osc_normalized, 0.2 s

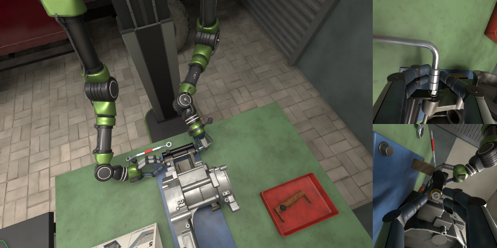R 481 -149 864, 0 100 0, -48 0 88, 30, tips 0 -24 146, 12 23 147, -12 23 146. L 471 73 867, 46 12 -88, 86 16 48, 14, tips 0 15 143, 12 -16 145, -12 -16 145. Base. Camera 721 -56 1682, -43 10 -90, 33 94 -5

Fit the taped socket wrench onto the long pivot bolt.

[0.000, 0.000, 0.000, 0.000, 0.000, 0.000, 0.53, 0.000, 0.000, 0.000, 0.000, 0.000, 0.000, 0.000, 0.000, 0.000, 0.005, -0.010, -0.002, 0.000, 0.000, 0.000, 1.00, 0.000, 0.006, 0.006, 0.000, 0.000, 0.000, 0.000, 0.001, -0.010, 0.000, 0.000, 0.000]
